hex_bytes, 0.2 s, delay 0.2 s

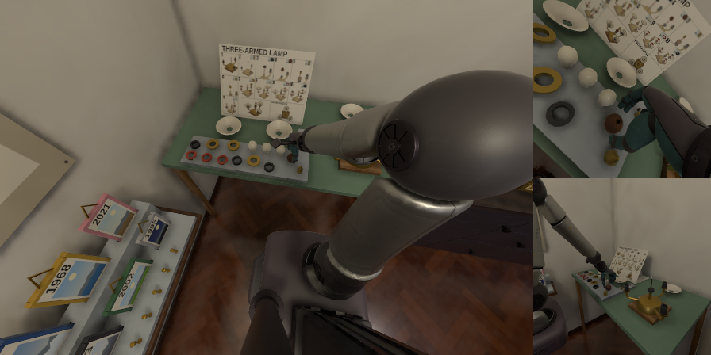R 106 578 445, 0 100 0, -8 0 100, 53, tips 15 12 124, 23 81 126, 7 81 126, -9 40 66, -22 39 59. Base. Camera 1427, 0 87 50, 100 0 0

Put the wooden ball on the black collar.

80380A85C8008008009207FE85D8008007BE8008007B2801800800800800800800800800800
